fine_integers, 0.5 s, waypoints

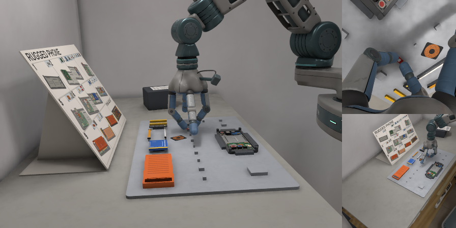R 553 27 30, 0 0 -100, 99 13 0, 10, tips 0 -15 157, 124 0 138, 0 14 158, -124 0 138. Camera 524 933 286, 9 -97 -24, -100 -8 -4
55345,2741,2979,-20752,-23559,32,971,0,-1450,15704,12380,0,13825,0,1421,15751,-12368,0,13841

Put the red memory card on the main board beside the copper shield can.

55371,2772,2992,-20747,-23565,26,0,0,-1050,15704,12366,0,13843,0,921,15751,-12397,0,13814
